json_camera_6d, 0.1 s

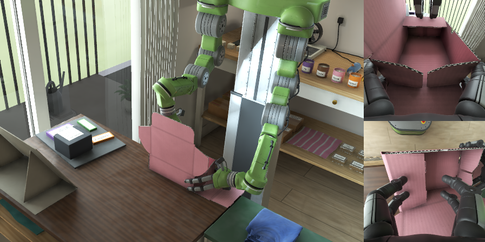R -34 106 1751, 14 92 37, 77 13 -62, 68, tips 19 -41 146, 18 43 147, -18 43 146, -18 -42 146. L 73 217 1713, -76 -3 65, 61 -38 70, 126, tips 18 82 138, 18 -86 138, -18 -80 141, -18 82 140. Base. Camera 1968, 5 -86 -51
{"right": {"position": [-0.034, 0.106, 1.751], "rotation": [0.623, -0.370, 0.690, 0.770, 0.133, -0.624], "gripper": 0.068, "thumb": [0.019, -0.041, 0.146], "index": [0.018, 0.043, 0.147], "middle": [-0.018, 0.043, 0.146], "ring": [-0.018, -0.042, 0.146]}, "left": {"position": [0.073, 0.217, 1.713], "rotation": [-0.228, -0.925, -0.304, 0.609, -0.379, 0.696], "gripper": 0.126, "thumb": [0.018, 0.082, 0.138], "index": [0.018, -0.086, 0.138], "middle": [-0.018, -0.080, 0.141], "ring": [-0.018, 0.082, 0.140]}, "base": [0.000, 0.000, 0.000]}

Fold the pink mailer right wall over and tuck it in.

{"right": {"position": [-0.034, 0.113, 1.756], "rotation": [0.621, -0.376, 0.688, 0.768, 0.115, -0.630], "gripper": 0.071, "thumb": [0.018, -0.044, 0.147], "index": [0.018, 0.043, 0.146], "middle": [-0.018, 0.043, 0.146], "ring": [-0.018, -0.043, 0.147]}, "left": {"position": [0.073, 0.218, 1.715], "rotation": [-0.232, -0.928, -0.293, 0.620, -0.373, 0.691], "gripper": 0.126, "thumb": [0.017, 0.069, 0.143], "index": [0.019, -0.056, 0.149], "middle": [-0.017, -0.033, 0.149], "ring": [-0.017, 0.031, 0.149]}, "base": [0.000, 0.000, 0.000]}
